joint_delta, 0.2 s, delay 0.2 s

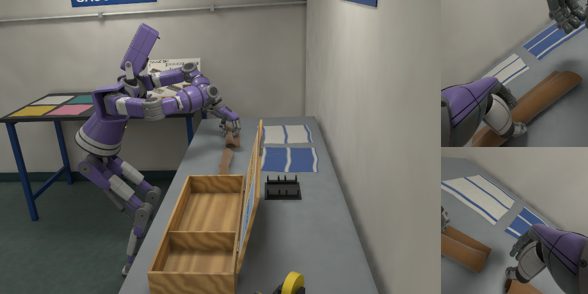R joints 125 42 -88 85 -109 72 -136, 642 -195 962, -11 0 -99, 99 1 -11, 22, tips 15 28 124, 21 65 126, 4 65 126, -13 66 121. L joints 133 16 -115 91 56 -62 91, 618 -6 888, 8 1 -100, -100 0 -8, 32, tips 18 -20 125, 21 -68 126, 4 -67 125, -12 -64 122. Torso joints 362. Base. Camera 844 -2065 1628, -13 92 -37, 99 11 -6

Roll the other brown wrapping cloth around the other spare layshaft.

R500500500501500500500499t500499500i500500500m500501499r500500500 L498502531468643479395485t500462487i499523493m500511497r500505499 B500500500
